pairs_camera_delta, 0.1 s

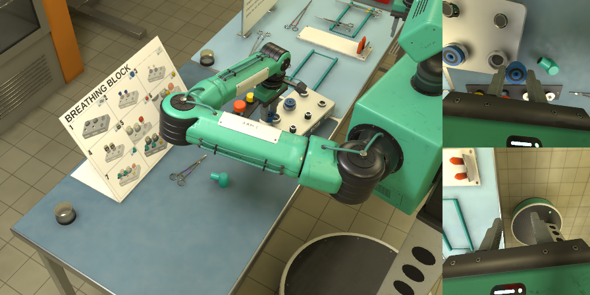R 605 -376 1644, 0 67 75, 92 29 -26, 49. L 145 -104 1505, 0 67 74, -66 56 -50, 35. Base. Camera 1158, 0 -67 -75

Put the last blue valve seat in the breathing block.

R: position x=+0 y=+0 z=+0 | L: position x=+22 y=-17 z=+17 rotation rx=+0.4 ry=+0.1 rz=-0.1 grip=-10 | base forward=+0 left=+0 turn_left=+0.0
